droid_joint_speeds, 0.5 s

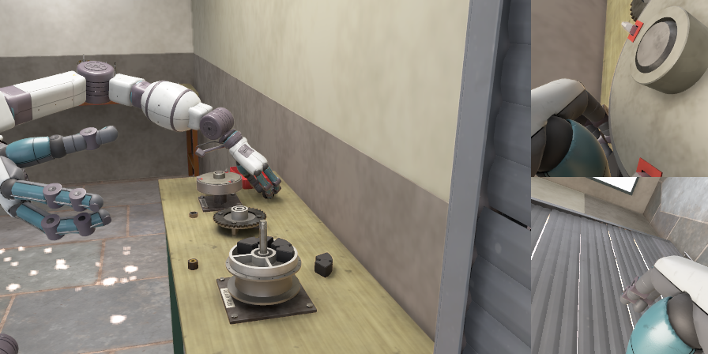R joints 59 40 21 143 6 -99 138, 617 -520 358, 99 -3 11, 1 -91 -41, 119, tips 21 -14 152, 30 130 154, 6 130 155. L joints 141 57 -118 90 87 -29 -27, 911 364 24, 40 27 -88, -57 82 -1, 35, tips 21 -30 154, 30 -85 155, 6 -86 155. Torso joints 272. Base. Camera 765 -1168 541, 9 95 -30, 100 -10 -1

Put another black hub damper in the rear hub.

[0.00, 0.00, 0.00, 0.00, 0.00, 0.00, 0.00, 0.00, 0.000, 0.000, 0.000, 0.000, 0.000, 0.000, 0.000, 0.000, 0.000, 0.00, 0.00, 0.00, 0.00, 0.00, 0.00, 0.00, 0.90, 0.003, -0.028, -0.007, -0.002, 0.021, -0.007, 0.000, 0.017, -0.006, 0.000, 0.000, 0.000, 0.000]
